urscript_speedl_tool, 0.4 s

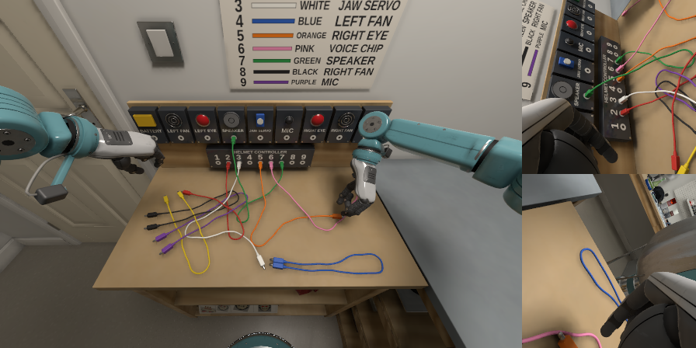R 232 435 293, -34 94 1, -2 0 -100, 11, tips 15 28 125, 15 66 125, 7 43 74. L -267 297 312, -24 91 35, -82 0 -57, 11, tips 16 -29 124, 15 -66 126, 6 -43 74. Base. Head 0 46. Camera 493, 0 72 70, 100 0 0

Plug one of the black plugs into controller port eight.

speedl(in_tool([0.015, -0.004, 0.053, 0.04, 0.02, 0.10]), a=5) # right
rq_move(227) # right
set_thumb([0.000, 0.000, 0.000]) # right
set_index([0.000, 0.000, 0.000]) # right
set_middle([0.000, 0.000, 0.000]) # right
speedl(in_tool([0.000, 0.000, 0.000, 0.00, 0.00, 0.00]), a=5) # left
rq_move(227) # left
set_thumb([0.000, 0.000, 0.000]) # left
set_index([0.000, 0.000, 0.000]) # left
set_middle([0.000, 0.000, 0.000]) # left
set_base([0.000, 0.000, 0.000])
set_head([0.00, 0.00])
